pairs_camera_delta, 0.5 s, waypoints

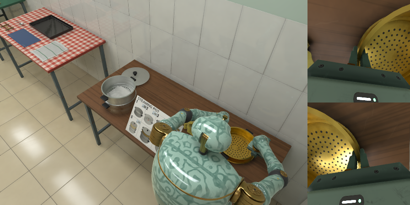R 678 356 1610, 15 57 81, 70 52 -49, 10. L 494 226 1745, 16 58 79, 71 49 -51, 10. Base. Camera 1462, -1 -69 -72

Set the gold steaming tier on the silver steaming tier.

R: position x=+1 y=-15 z=-17 rotation rx=-0.4 ry=+1.0 rz=+0.3 grip=-10 | L: position x=-1 y=-15 z=-17 rotation rx=+0.4 ry=+0.0 rz=+0.4 grip=-10 | base forward=+0 left=+0 turn_left=+0.0
